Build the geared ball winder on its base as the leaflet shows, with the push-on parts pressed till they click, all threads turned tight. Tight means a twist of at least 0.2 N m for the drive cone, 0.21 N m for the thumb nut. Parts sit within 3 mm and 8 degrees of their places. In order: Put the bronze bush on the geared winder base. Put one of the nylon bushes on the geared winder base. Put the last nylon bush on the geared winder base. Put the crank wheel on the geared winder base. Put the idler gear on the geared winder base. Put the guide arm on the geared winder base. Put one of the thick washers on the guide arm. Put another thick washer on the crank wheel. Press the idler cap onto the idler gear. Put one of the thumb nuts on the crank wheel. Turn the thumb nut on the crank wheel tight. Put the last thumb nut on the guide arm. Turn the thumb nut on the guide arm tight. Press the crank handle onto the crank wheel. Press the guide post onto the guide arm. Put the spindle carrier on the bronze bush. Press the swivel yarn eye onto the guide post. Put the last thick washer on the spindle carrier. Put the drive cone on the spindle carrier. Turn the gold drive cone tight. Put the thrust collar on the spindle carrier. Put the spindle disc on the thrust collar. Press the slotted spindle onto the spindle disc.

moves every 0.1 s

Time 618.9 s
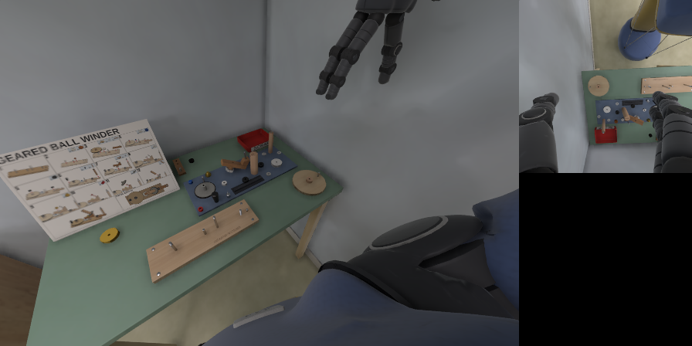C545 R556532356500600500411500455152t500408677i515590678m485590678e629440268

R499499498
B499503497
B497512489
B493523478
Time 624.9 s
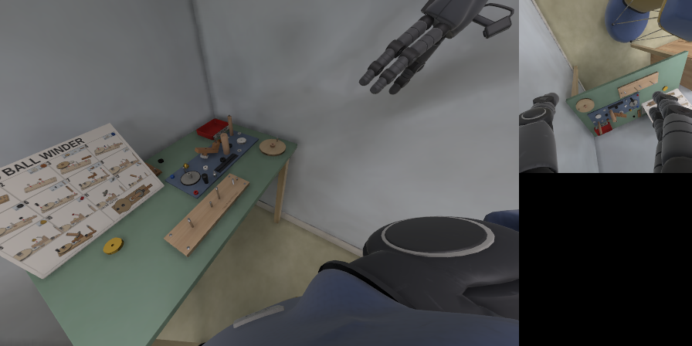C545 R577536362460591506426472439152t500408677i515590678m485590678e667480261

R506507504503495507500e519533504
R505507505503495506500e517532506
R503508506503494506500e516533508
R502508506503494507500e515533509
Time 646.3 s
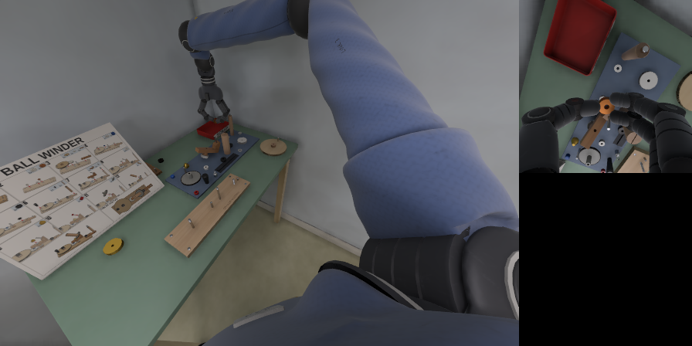C545 R445606453500600501599501485013t500481658i515515660m485517660e534501389

R509488441499506499500t500504498i500497498e530486497
R508497437499506500500m500495498e528483494
R508503435499506500500e525486495
R508503434498507500500e523494498
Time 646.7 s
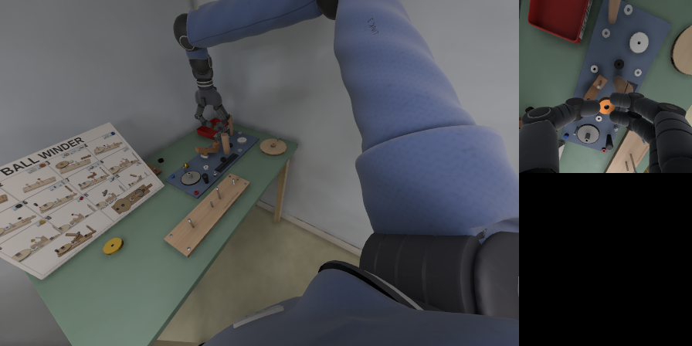C545 R448603431500600501597500478013t500481658i515515659m485517660e547492386

R508503434498507500500e522500500
R508504435498506500500
R508504435498506500500
R508503435498506499500e512502501
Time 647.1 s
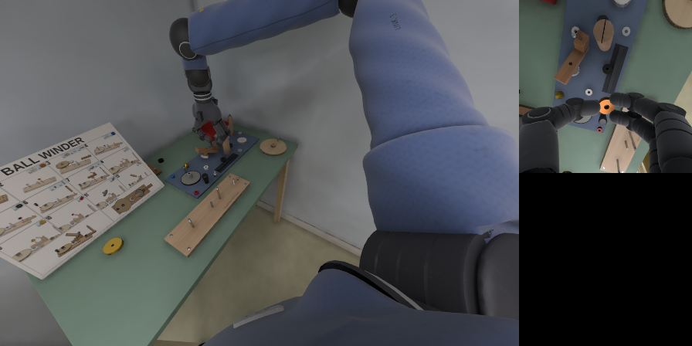C545 R452605404500600501595501468013t500481658i515515659m485517660e557492386

R508503434498507499500e508501500
R507503435499507500500e506501500
R507503438499506500500e504502501
R507503443498506499500e500502501
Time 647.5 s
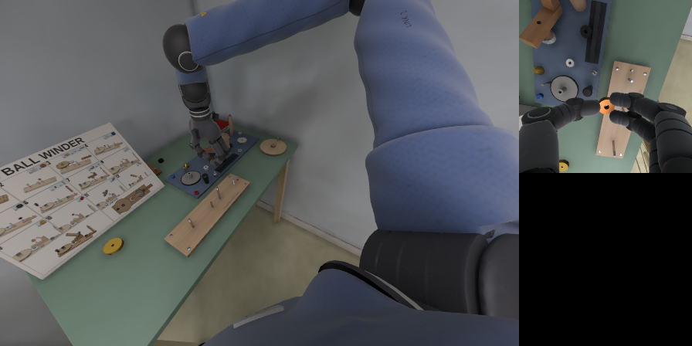C545 R455607378500600501591501459013t500481658i515515659m485517660e559491385

R506503451498506499500e498502501
R505503458498506500500e498503501
R503503466498506500500
R502506474499506500500
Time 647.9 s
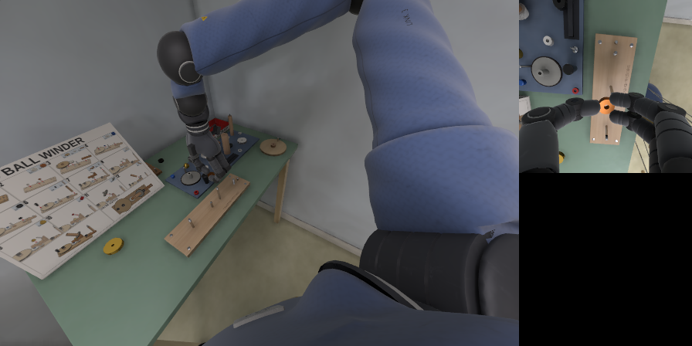C545 R458609358500600500587500450013t500481658i515515659m485517660e558490385

R501507484499504499500
R500507492t500502500i500498499m500497499
R500504497
R500501499
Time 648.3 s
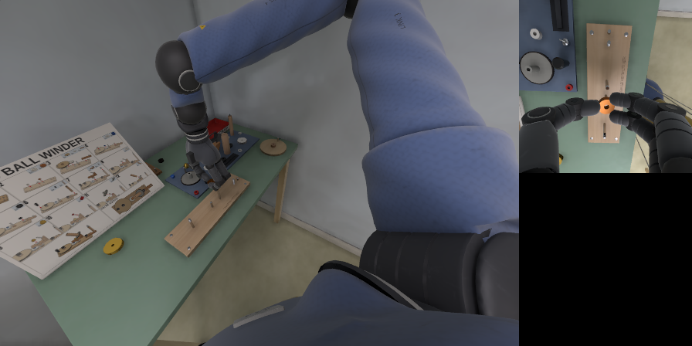C545 R459612354501600499585499447013t500481659i515515660m485517661e556492386

Rt500502499m500497498
hold
hold
hold
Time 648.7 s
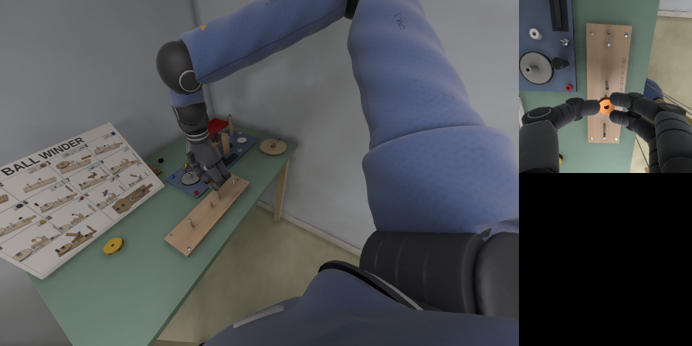C545 R459612354501600499585499447013t500481658i515515660m485517660e556492386

hold
R499499499
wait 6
R503502502498499499500
R507507506497499498500
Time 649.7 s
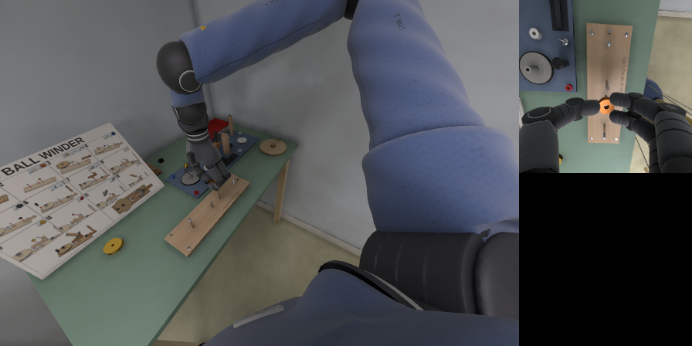C545 R459612354501600498585498448013t500481658i515515660m485517660e556493387

R507513507496499497500
R504517504496499497500
R501516501496499497500
R500512499497499497500e494508504
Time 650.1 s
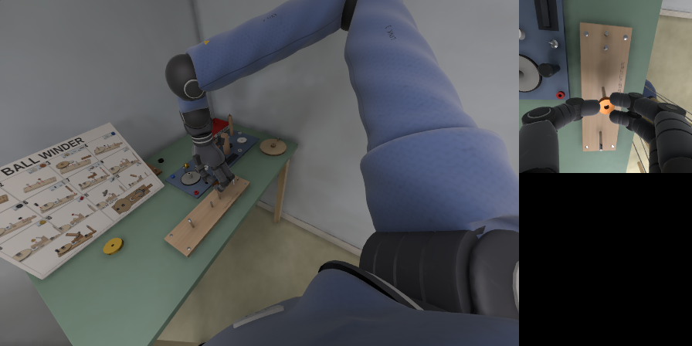C545 R461619357505600492586491449013t500481658i515515660m485517660e556498389

R499507499498499498500e496504502
R499504499
R500503498
R500503498
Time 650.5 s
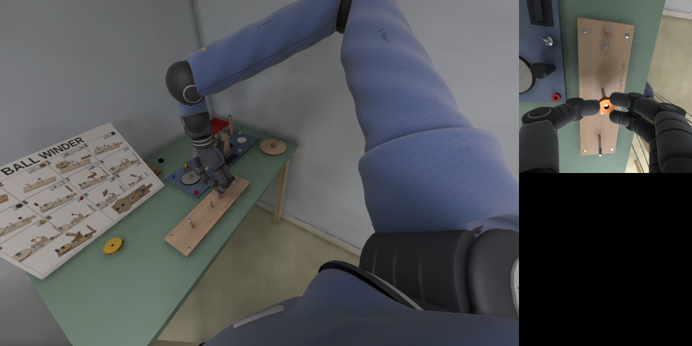C545 R461622357507599490586489450013t500481658i515515660m485517660e554499389

hold
Rt500503499i500497498
Rt500502499i500498498m500497499
hold
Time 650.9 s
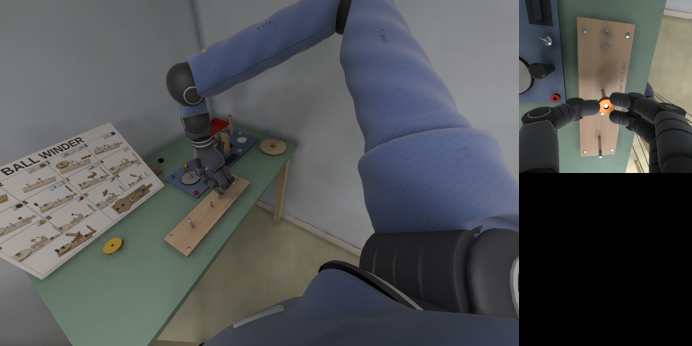C545 R461622357507599490586489450013t500480658i515515659m485517660e554500389

R500500499t500503498i500497498
R500506499t500503499
R500513498i500498499
R500519498
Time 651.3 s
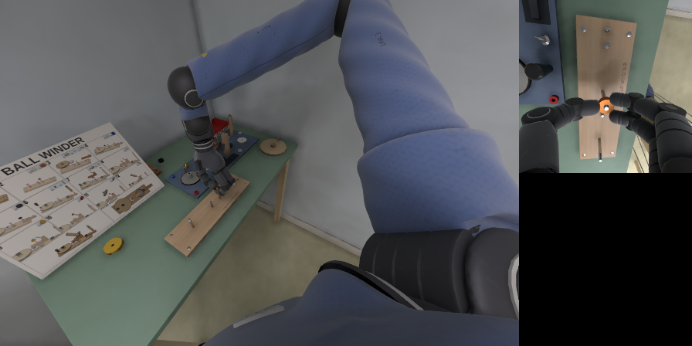C545 R461625357507599490586489450013t500480658i515515659m485517660e553502390

R500522498i500497499
R500523498m500497498e496515506
R500522498t500504498e495514505
R500518498i500497498
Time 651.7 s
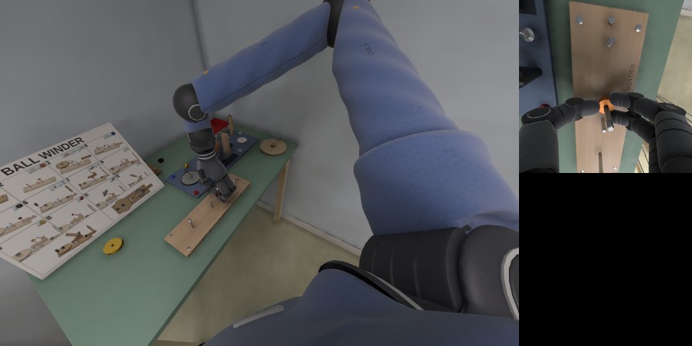C545 R461634357507599490586488450013t500480659i515515659m485517660e551508393

R500513498
hold
R500502498
hold
hold
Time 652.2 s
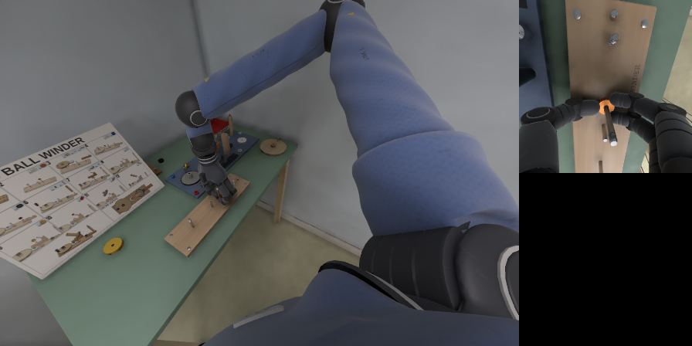C545 R461638357507599490586489450013t500480658i515515659m485517660e550510393

R500500498t500502500i500498500m500498500
R500499498t500500501i500499500m500499500
Rt500498500i500502500m500502500
Rt500497500i500503500m500503500
Rt500496500i500505500m500505500
Rt500496500
Rt500496500i500503500m500503500
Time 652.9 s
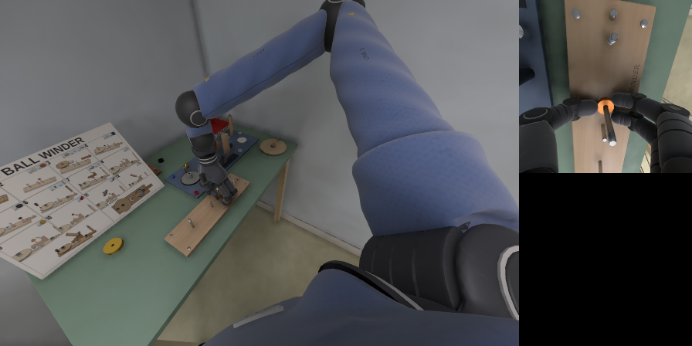C545 R461638357507599490586489450019t500477657i515518659m485520660e550510393

hold
R499498499t500497501
R499492499
R499484499
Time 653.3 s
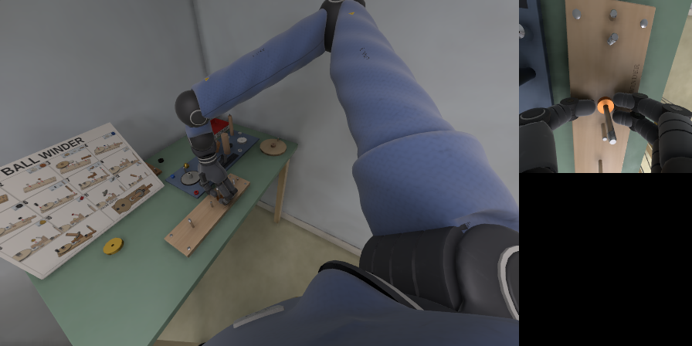C545 R461637357507599490586489450025t500473658i515520659m485522660e550509393

R500475499t500502500i500502500m500501500
R500468499t500502500i500502501e509481493
R499461499i500502501e511476491
R498453500500499500500e512473489
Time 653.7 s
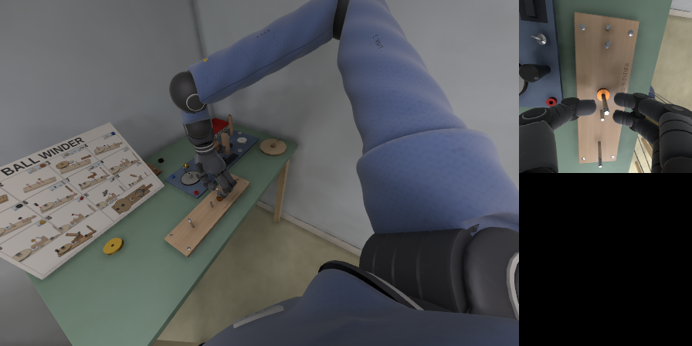C545 R461625357507599490586489450025t500475658i515522660m485523660e554501390

R497448507500494500500e511469486
R495448518501488500500i500501500
R491462535501481501500
R487480552502477501500e493477488
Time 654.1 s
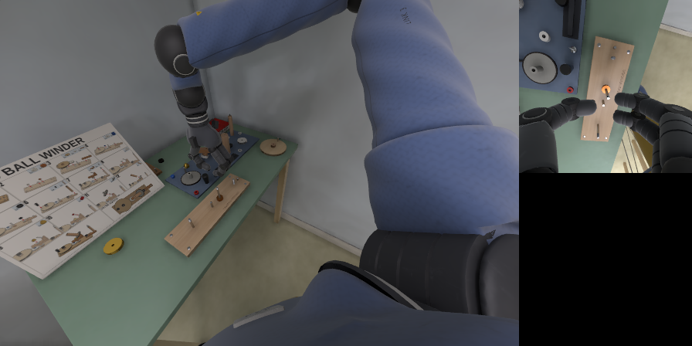C545 R459605365507599492593491465025t500475658i515523660m485523660e557489385

R485494561502475501500e485476487
R484497563502475502500e483484492
R485499563502475503500e485495498
R486500564503475503500e486506504
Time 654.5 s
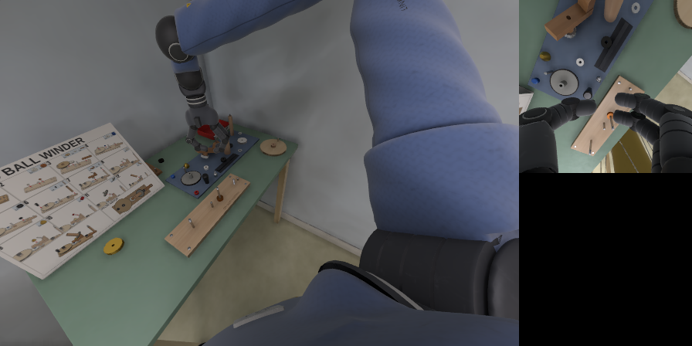C545 R453603391507600495600494501026t500475658i515523660m485523660e551482381

R486501564503475503500e484511506
R486501564502475503500
R485500563502475503500
R486501562502475503500
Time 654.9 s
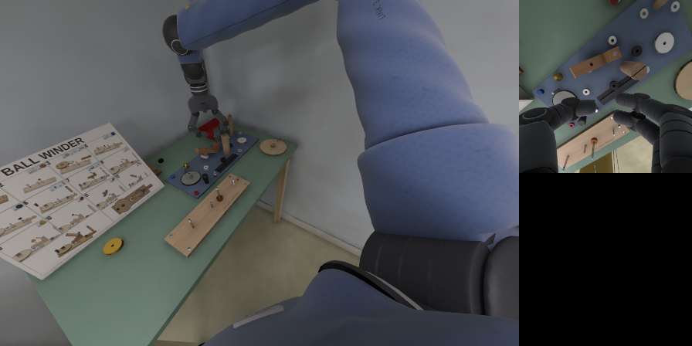C545 R447603418504600498593498537026t500475658i515523660m485523660e543485382

R486506562503474503500
R487514558502475502500e473528511
R490530541502481502500e481539517
R495546523501487502500e490540517
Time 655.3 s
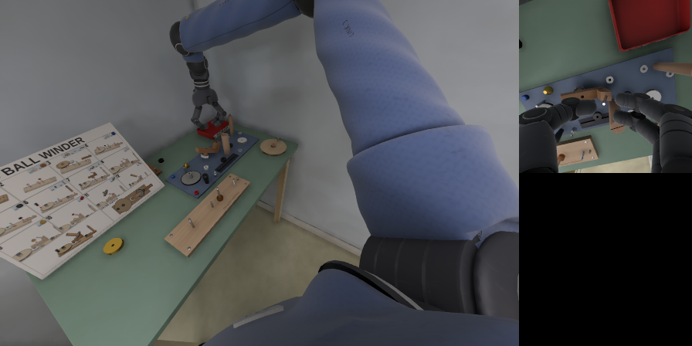C545 R442609442501600498575501566026t500475658i515523660m485523660e532494386

R499548509502493501500e494533514
R500542501
R500534497
R500528497
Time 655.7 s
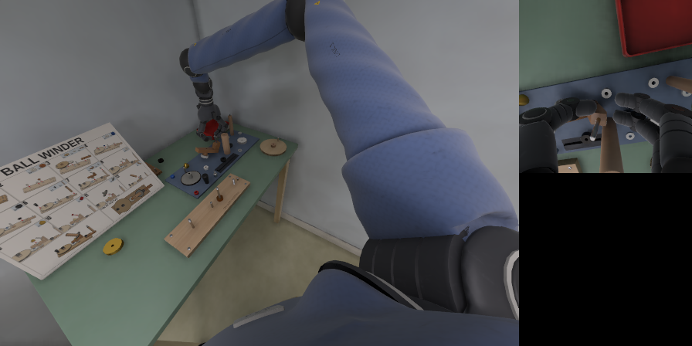C545 R441627444500600499571500570026t500475658i515523660m485523660e531504390

R500519499
R500511499
R500504499
hold
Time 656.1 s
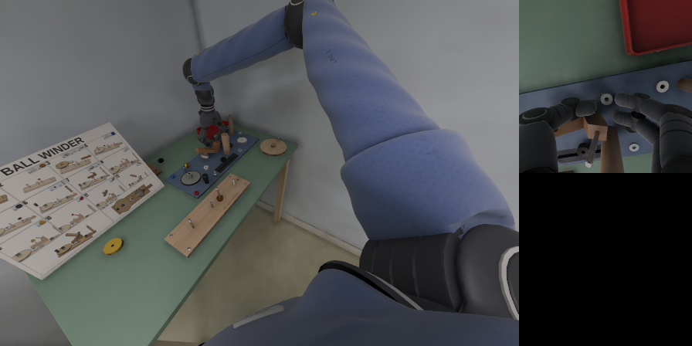C545 R442633444500600500571500570026t500475658i515523660m485523660e531508391

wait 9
R500498498
hold
hold
hold
R499506499t500501500i500499500m500499500
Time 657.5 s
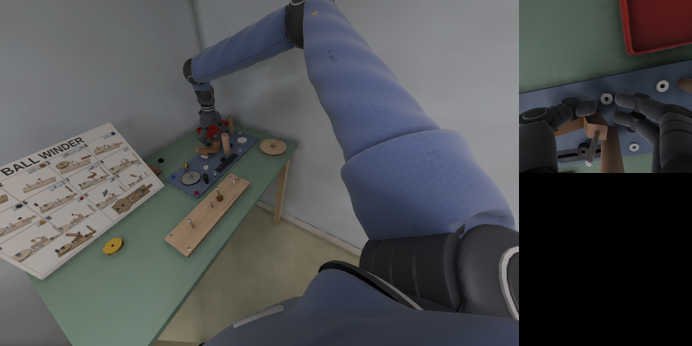C545 R442633444500600500571500570026t500475658i515523660m485523660e531508391

R498513499t500503499i500498499m500498499
R498515499t500501500i500499500m500499500
R499511498t500502499i500498499m500498499e498517505
R500506498t500503499i500497499m500497499e500513504
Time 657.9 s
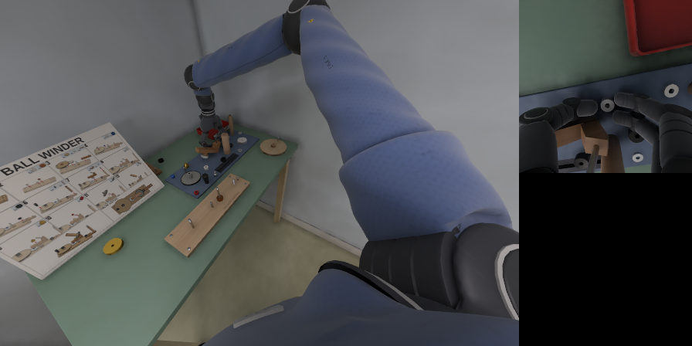C545 R441639444500600500571500570023t500477658i515522659m485522660e530512392

Rt500501501i500499501m500499501e499507502
Rt500500501i500500501m500499500
Rm500501501
Rt500503500i500496500m500496500
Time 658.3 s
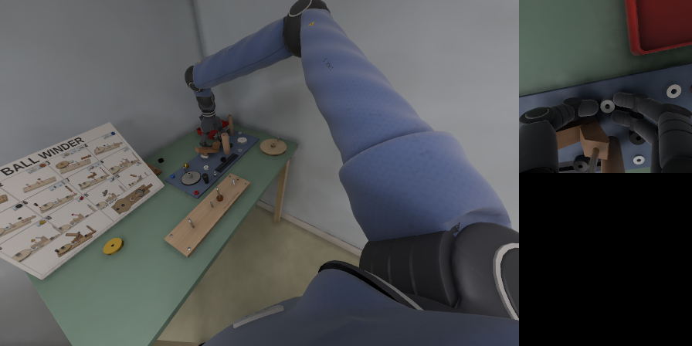C545 R441639444500600500571500570020t500478658i515521660m485520660e531513393

Rt500505500i500495500m500495500
hold
Rt500504500i500495500m500495500
Rt500503500i500495500m500496500
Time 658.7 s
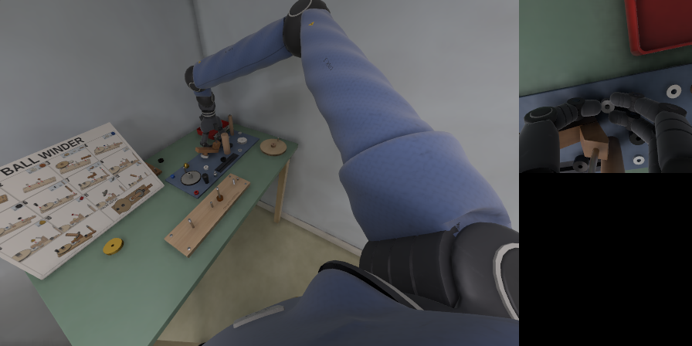C545 R441639444500600500571500570010t500483659i515516660m485515660e531513393

Rt500499500i500499500m500499500
Rt500501498i500499498m500499498
Rt500502498i500498498m500498498
Ri500499499m500499499
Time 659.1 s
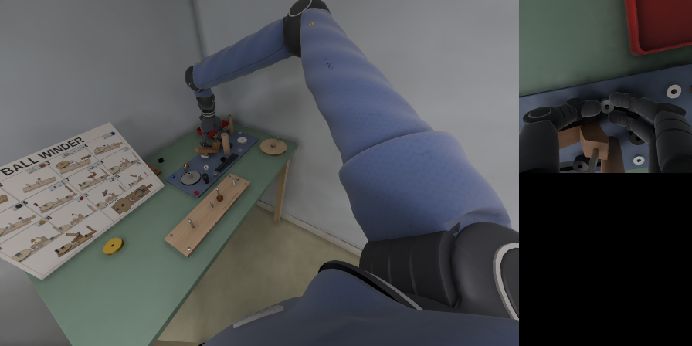C545 R441639444500600500571500570010t500482658i515515660m485515660e531513393

Rt500503499i500498499m500497499
hold
hold
R500491499
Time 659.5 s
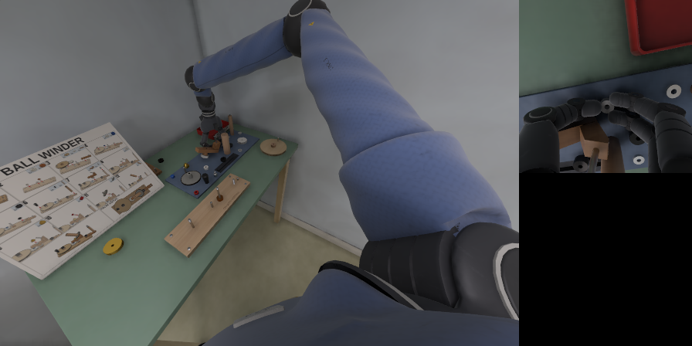C545 R441639444500600500571500570010t500483658i515515660m485515660e531513393

R500484499
R499474499
R499468499
R500460499
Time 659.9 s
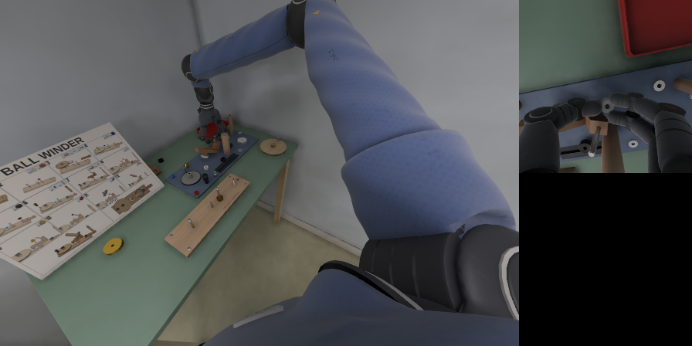C545 R441628444500600500571500570009t500483658i515515659m485515660e532508391

R500454497
R501448489500506499500i500497499
R502448478499512499500t500503499m500496498
R505463459499518500500i500496499
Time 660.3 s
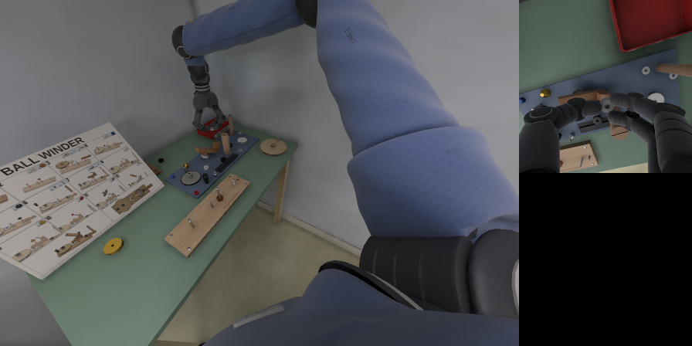C545 R442608438500600500579500562009t500483658i515515660m485514660e536497387

R507482443499521500500t500504499
R508494435499523499500
R508498433499523499500m500496498e522501501
R507500433499523499500t500504498e518495498
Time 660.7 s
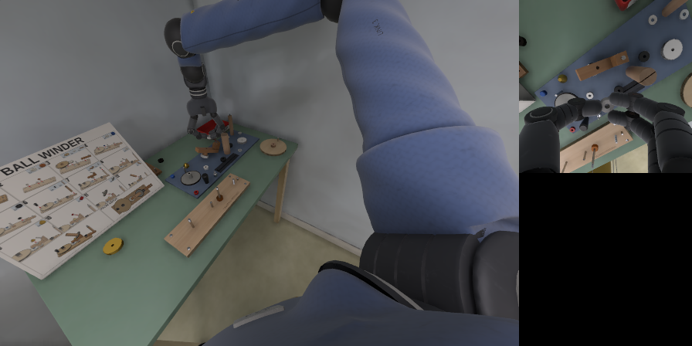C545 R446605411500600501595500532009t500483658i515515660m485514660e548494387

R508499432499523500500e514487494
R508498432498523500500e512490495
R509499432498523500500e510498499
R508500433498523500500e507503501
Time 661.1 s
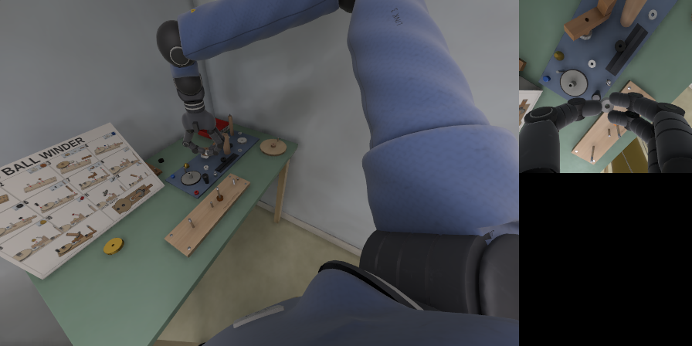C545 R449606384499600501600501499009t500483658i515515660m485514660e554490385

R508500433498523499500e503502501
R508499432498523499500e499502501
R508500433499523499500e496502502
R507508438499523500500e491506503
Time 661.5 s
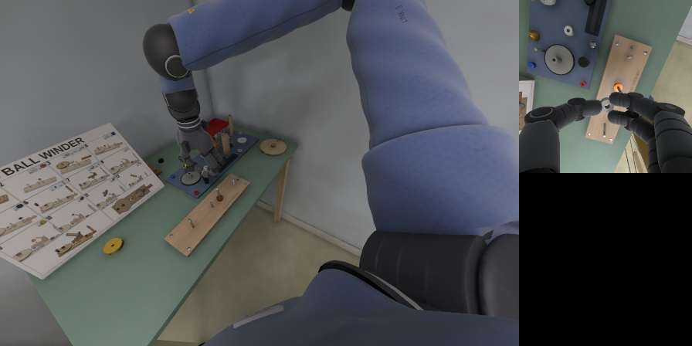C545 R453606357500600502594501466009t500483658i515515660m485514660e553489384

R506518447498522500500e488512506
R504528464498515499500e486519510
R502534481498507499500e486523511
R501533492
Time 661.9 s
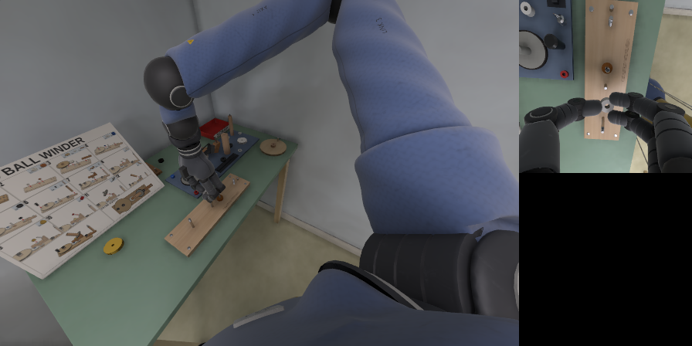C545 R455618345500600500586500450009t500483658i515515660m485514660e546494387

R500526496
R500518497
R500511498
R500504498
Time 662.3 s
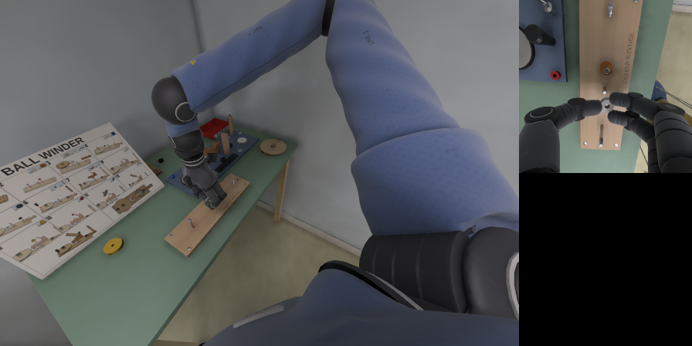C545 R455626344500600500586500450009t500483658i515515660m485514660e544501390

hold
hold
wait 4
R500503504499500496500
R501507508498500492500
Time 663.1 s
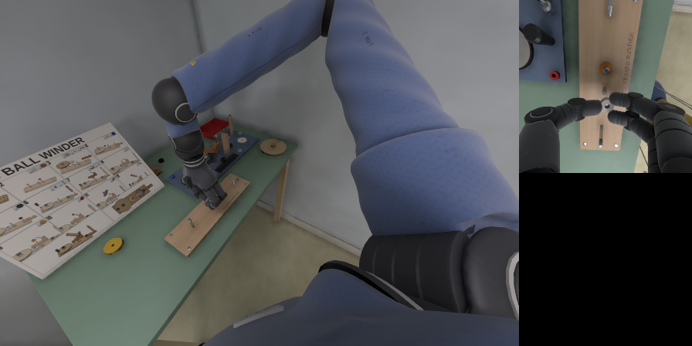C545 R455626345502600499586498450009t500483658i515515660m485514660e543501390

R499509507497500491500
R499509503497500491500
R500507500498500494500
R500504499
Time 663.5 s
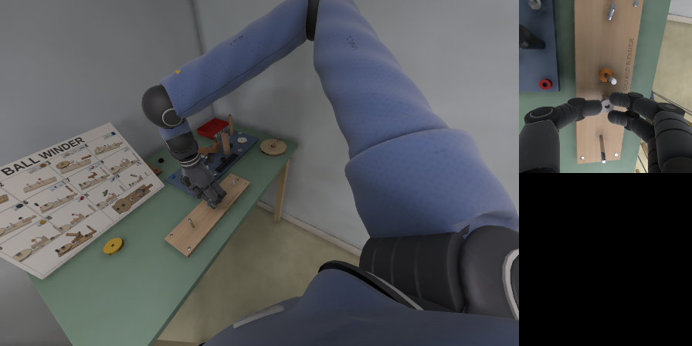C545 R455630347514599495585485450009t500483658i515515660m485514660e535503390

R500503499
R500503499
hold
hold
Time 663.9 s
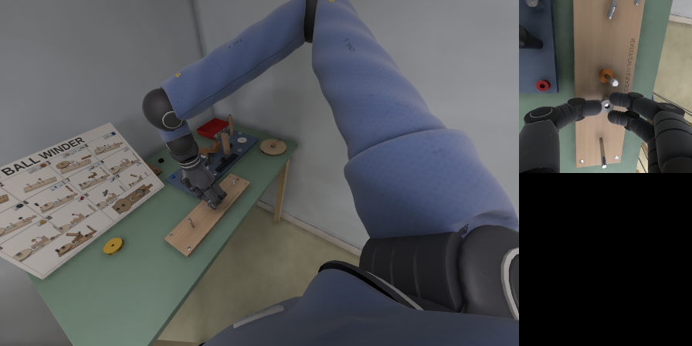C545 R455632347514599495585485450009t500483658i515514660m485514660e535504391

hold
R500503498e499501500
R500508498
R500511499
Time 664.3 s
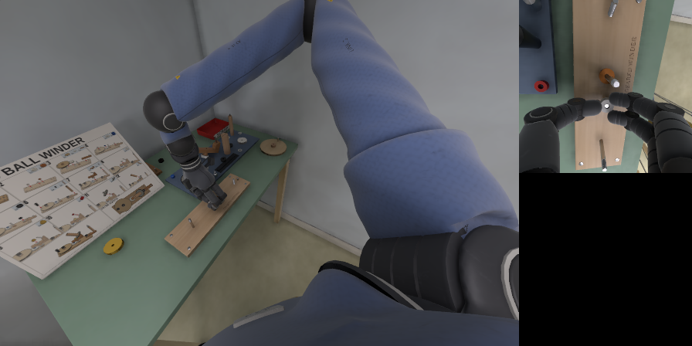C545 R455633347514599495585485450009t500483658i515514660m485514660e534504391

R500512499
R500510498
R500507498
hold
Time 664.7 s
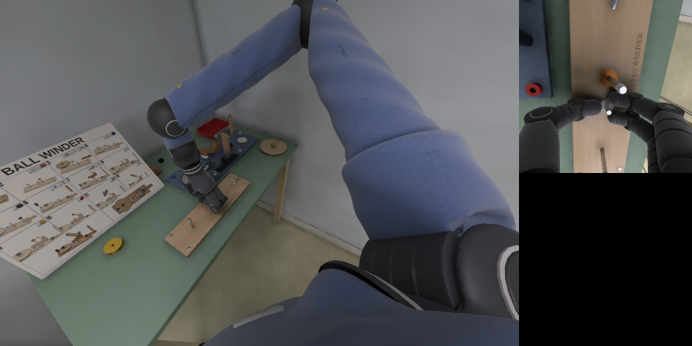C545 R455638347514599495585485450009t500483658i515514660m485514660e533508392

hold
hold
Rt500503499m500497499
R500499499t500501500i500499500m500499500
Rt500499500i500501500m500501500
